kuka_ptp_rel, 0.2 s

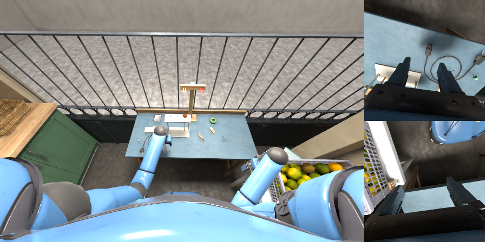R joints 41 -9 124 0 -115 -41, 294 -399 202, 0 0 -100, 0 100 0, 94. L joints -13 4 94 -1 -92 16, 477 127 118, 11 -1 -99, -6 100 -1, 60. Torso joints 806. Base. Head 1 55. Camera 102 2 941, 58 1 -82, 2 -100 0

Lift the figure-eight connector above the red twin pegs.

L: PTP_REL {A1 1.07, A2 -0.63, A3 -3.73, A4 -0.45, A5 5.37, A6 -0.57}
